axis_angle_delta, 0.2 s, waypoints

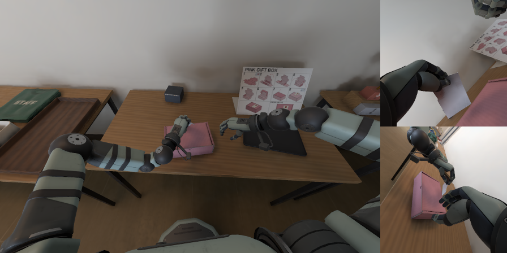R 447 -204 1002, 12 18 -98, 56 80 21, 30, tips 12 18 105, 18 60 105, 3 61 105, -10 61 102. L 552 -48 985, 71 -40 -58, -50 28 -82, 0, tips 13 -40 103, 18 -47 105, 3 -46 104, -10 -43 100. Base. Camera 131 -10 1455, 64 -7 -76, -11 -99 0

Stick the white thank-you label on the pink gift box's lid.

right position: 0.0 0.0 0.0; rotation: -0.78 -0.63 -0.01 0.1; thumb: 0.0 0.0 0.0; index: 0.0 0.0 0.0; middle: 0.0 0.0 -0.1; ring: 0.0 0.0 0.0
left position: 0.0 -0.2 -0.4; rotation: 0.09 0.14 -0.99 0.3; thumb: -0.1 -2.3 -1.3; index: -0.1 2.1 -1.1; middle: 0.1 0.7 -0.4; ring: 0.0 0.1 0.0
base: 0.0 0.0 0.0
